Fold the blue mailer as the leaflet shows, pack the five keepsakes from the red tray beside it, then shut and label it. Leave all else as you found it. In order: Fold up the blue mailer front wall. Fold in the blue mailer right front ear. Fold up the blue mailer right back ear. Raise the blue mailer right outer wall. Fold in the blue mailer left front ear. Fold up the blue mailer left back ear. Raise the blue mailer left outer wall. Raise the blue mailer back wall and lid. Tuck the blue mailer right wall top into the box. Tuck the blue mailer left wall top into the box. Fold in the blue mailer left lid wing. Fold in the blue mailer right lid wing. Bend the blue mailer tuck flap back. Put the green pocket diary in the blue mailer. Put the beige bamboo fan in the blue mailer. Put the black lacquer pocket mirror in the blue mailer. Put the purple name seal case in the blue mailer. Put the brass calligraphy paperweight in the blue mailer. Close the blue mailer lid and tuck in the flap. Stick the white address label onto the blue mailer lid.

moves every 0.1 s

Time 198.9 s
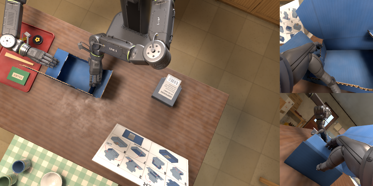C583 R389742318552582475576443469063t512501605i518578605m503577605r490578602l477579590e358712405 L434746304456590494488501599081t514532588i519391590m503389590r489389588l474395571e516681305

R507507499498501520500t500503499i500495500m500495500r500497500l500498501 Lt490497502i495508505
R504508500496501518500t500509499i500489500m500489500r500491500l500492502
R502511501495501515500t500511500i500487500m500488500r500489500l500490501 Lt490497502i494508504
R500512501493501513500t500504500i500498500m500498500r500494500l500494500
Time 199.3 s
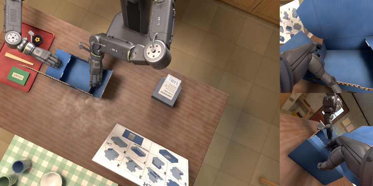C583 R390744318534590472586458470053t513507604i517573605m503572605r490572603l477574592e356709407 L434747304456590494488501599081t515531588i518390590m503389590r489389588l474395571e516681305

R498514502492501511500t500505500i500499500
R498515502491501509500t501508500i500495500m500501500
R498516502491501508500m500497500r500496500l500496500 Li495509505
R498516502492501507500e498500511
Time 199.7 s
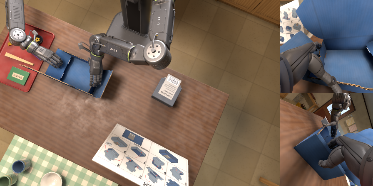C583 R389749319521590462590467473042t513515604i517569605m503570605r490568603l477569591e355709412 L434747304456590494488501599081t515531588i518390589m503389590r489389588l474395571e516681305

R499517502493501507500t500505500i500495500m500496500r500495500l500495500
R499517501494501507500t500505499i500494500m500496500r500496500l500496500
R500517500495502508500t500506499i500493500m500496500r500496500l500496500
R501516498498503508500t500507498i500493499m500496499r500496500l500496500
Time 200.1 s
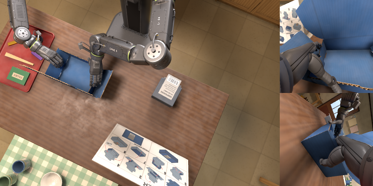C583 R388753319515588455592471474034t513519604i517566605m503566605r490562603l477564591e355710415 L434747304456590494488501599081t515532588i518390589m503389590r489389588l474395571e516681305

R502515497500503507500t501508499i500493499m500496500 Li495509506
R503514497502503506500t501509499i500493499m500496500r500497500l500497500
R503515497502502505500t501510498m500497500
Rt501513497i500494499m500497499r500497500l500497500 Lt489497501
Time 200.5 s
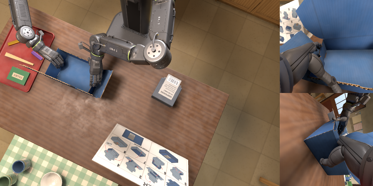C583 R388756319505589455593480470026t512521604i517559605m503560605r490558603l477560591e355709414 L434747304456590494488501599081t515531588i518389590m503389590r489389588l474395571e516681305

R501511497500500502500t502514497i500493499m500497499
R500507498498500502500t502515497m500497500 Lm500501501
R498503499496501504500t503516496i500494499
R498499499495501506500t503516495i500494498 Lt490496502i495510505m501501501
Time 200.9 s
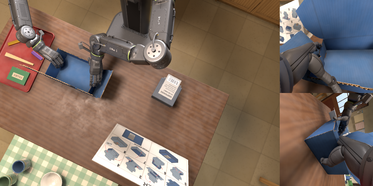C583 R388756319502589455594483469021t512523604i517557605m503557604r490556603l477558591e354708415 L434747304456590494488501599081t515532588i518389590m503389591r489389588l474395571e516681305

R498497499494501506500t502519494i500490497m500496499r500497500l500497500
R498495500494501506500i500488497m500495499
R497494500494502505500t501519494 Lt489496502
R497495500496502505500t500520493i500486497m500495499r500497499l500498500
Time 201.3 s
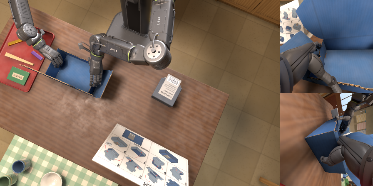C583 R387755319495587451594488468017t514527603i518557605m503556605r490554603l477555591e354706417 L434747304456590494488501599081t516532588i518390589m503389591r489389588l474395571e516681305

R497495500498502505500t500520492i500485495m500494498r500495498l500498500 Lt490496503
R497496500500502504500t500520492i499483495m500492498r500494498l500497500 Li494510506
R497496500500502503500t500521491i499482494m500491497
R496496500500502502500t500522491i498481494
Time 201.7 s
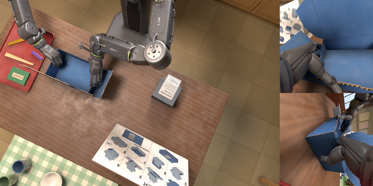C583 R387754319489586451594492466013t514529603i518556605m503555605r489553602l477552591e353705417 L434747304456590494488501599081t516532588i518390590m503389591r489389588l474395571e516681305

R496496500500502502500t500523490i499480493m501490496l500498500
R496497500t500524489i499479492r501494498
R495497500t500524488i499478491m501489495
Lt489495503
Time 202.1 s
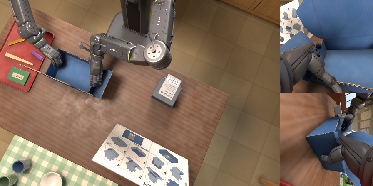C583 R386754320487586451594494465011t514531603i520555606m504554605r490553602l477552592e353705417 L434747304456590494488501599081t516532588i518390590m503389591r489389588l474395571e516681305

Rt500525487i497478491m500489495r501493498l500498500
hold
Rt501526486i499477490m500488495l501498500
Rt501527485l501497499
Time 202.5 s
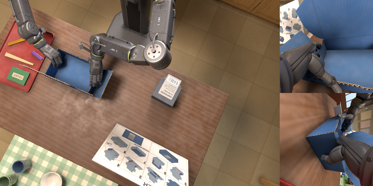C583 R386755320487587452594495465009t513532603i513554605m503554605r490553603l477551592e353705417 L434747304456590494488501599081t516532588i518390590m503389591r489389588l474395571e516681305

Rt501529484i502476490m500487495r500492497
hold
Rt502531482i504476489m501487494
hold
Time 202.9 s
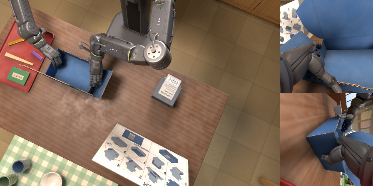C583 R386755320487587452594495465008t513532603i515553605m503553605r489552602l477551591e353705417 L434747304456590494488501599081t516532588i518390590m503389591r489389588l474395571e516681305

Rt502532481i503475489m501487494r501492497
Rt502533480i501475488
hold
Rt502534478i500474487m501486493
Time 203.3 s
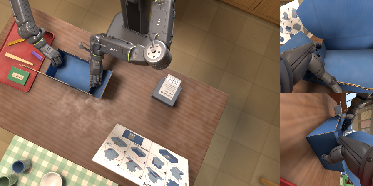C583 R386755320487587452594495465007t513532603i517553605m503552605r490552602l478551591e353705417 L434747304456590494488501599081t516532588i518390590m503389591r489389588l474395571e516681305

hold
Lt488494503
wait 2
R498498500t501532480i499477489l500498500
R500501500t499525486i500481492m501489495r501494498
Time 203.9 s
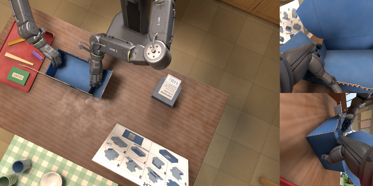C583 R386755320486587452593495465007t513533603i518552605m503552605r490551602l478551592e353705417 L434747304456590494488501599081t516532588i518390590m503389591r489389588l474395571e516681305

R501503500t497521490i499484494m501491496l499498500 Lt489494504
R502505501t496518492i498486495r500495498
R501507501t496516493i497488495m501494497r500496499 Li493510505
R501509500t497515493l501498499
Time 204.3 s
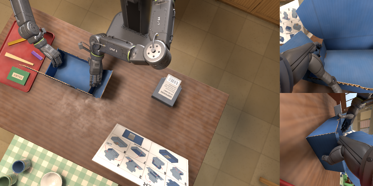C583 R386755320487586451593494464007t511531603i518551605m503551605r490550602l476550592e353705418 L434747304456590494488501599081t516532588i518390590m503389591r489389588l474395571e516681305

R501511500t498515494i499489496m501495498r500497499
R500512499500500500500t498514494i500490496m500496498
R500513499t504516494i500493498m500498499l500500501
R500514499500500501500l500501500 Lt488494504
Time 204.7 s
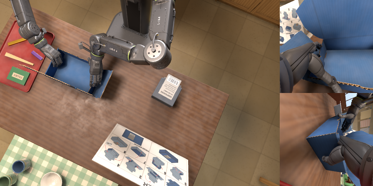C583 R386755320487587452593494464007t510530603i517549604m504550604r489549602l477549591e353705417 L434747304456590494488501599081t516532588i518390590m503389591r489389588l474395571e516681305

R500516499500500501500
R500517499500500501500t504515495l500499500
Rl501500500 Lt488494504
Ri500495498m500499500
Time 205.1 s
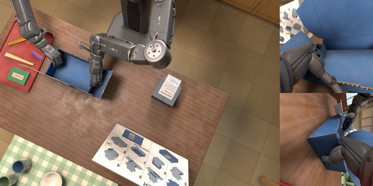C583 R386756320485587454592496462005t510530603i517548604m504549603r489549601l477549592e353705417 L434747304456590494488501599081t516531589i518390590m504389591r489389588l474395571e516681305

Rl500499500 Lm499500500
Rt504511497i500497499r500499500l499500500 Lt487494503i493510506
Rt501504499i500499500r500499500
Rt500499500i500501500m500501500r500501500l500501500
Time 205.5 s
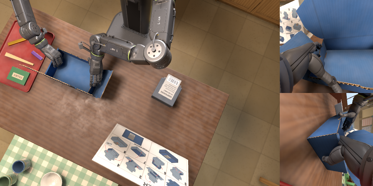C583 R387756320485588454592496462006t509530603i517548604m504549604r489548602l477549591e353705417 L434747304456590494488501599081t516531589i518390590m503389591r489389588l474395571e516681305

Ri500501500m500502500r500502500l501502500 Lm501500500
Rt500499500i500502500m500503500r500503500l501503500
R499513498497499501500m500501500
Rt501501499l500501500
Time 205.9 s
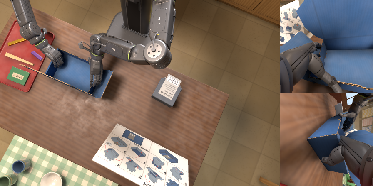C583 R387757320485588455593496462011t509526604i517549604m504551604r489551602l478552591e353706416 L434747304456590493488502599081t516531589i518390590m503389591r489389588l474395571e515681305

R498513498 Li493510505
Lt486494503
Li494510505
Rt501503500
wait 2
R498509498497499500500t501501499i500503500m500502500r500502500l500502500 Li494509505
R498505498
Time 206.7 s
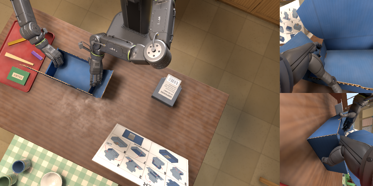C583 R387756320485588454593496463012t509526603i517551604m504551604r489552602l477553592e353706416 L434747304456590493488502599081t516531589i517390590m504389591r489389588l474395571e515681305

R498502498t502500499i500502500m500502500 Li494509504
R498498498497498499500 Lt486493502
R498494498t501500500
R499490498499499499500t499499500 Lt486493503
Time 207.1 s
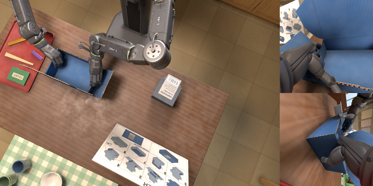C583 R387755320487587453593495464015t511526603i517554604m504553604r489553602l477554592e353705417 L434746304456590493488501599081t514532588i516391589m503389591r489389588l474395571e515681305

Li495508505
R500495498 Lt489493503i496508505
Ri500498500 Lt490493503
hold
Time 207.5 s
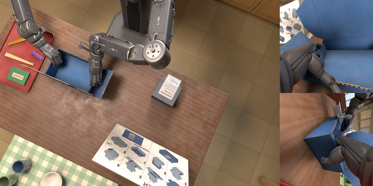C583 R387753320487587453593494464016t510525603i517554605m504553604r489553602l477554592e353705417 L434746304456590493488501599081t514532588i516390589m503389591r489389588l474395571e515681305

Ri500497499 Lt490493504
Li497508505
Lt492493504
L501514497500501500500
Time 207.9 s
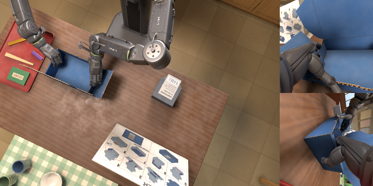C583 R386753320487587453593494464015t510525603i517553604m504553604r489553602l477554592e353705417 L434746304456590493488501599081t515532588i517390589m503389591r489389588l474395571e515681305

Ri499497499 L501513497501501500500m500501500
L501512497502501500500t492493504i497507505
Li497507506
L501512497t492493504
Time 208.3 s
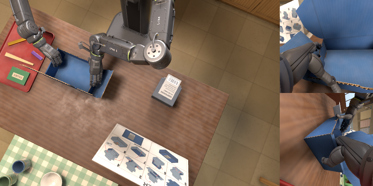C583 R386753320487587453593494464015t510525603i516553604m504553604r489553602l477554592e353705417 L434746304456590494488501599081t515531588i517390590m503389590r489389588l474395571e516681305

Lt492494504
hold
Ri501496500 Lt493494504m500500501
Li497508504
Rt503499502i501502501m500501502r500502500l500503500 Lt492495503
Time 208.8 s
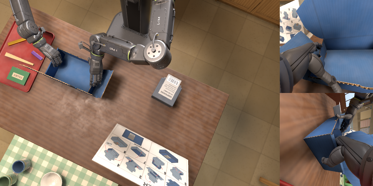C583 R386753320487587453593494464014t510525603i517552605m504553604r489553602l477554592e353705417 L434746304456590494488501599081t516531589i518390590m503389591r489389588l474395571e516681305

R500505499500500500500t503504500i500499500m500501501r500497500l500498500e499497502
R500510500499500500500t504515496i500493498m500498500 Lm500500499
R500512500t501499501i500501500m500501500r500501500l500501500
R500512499t500495502
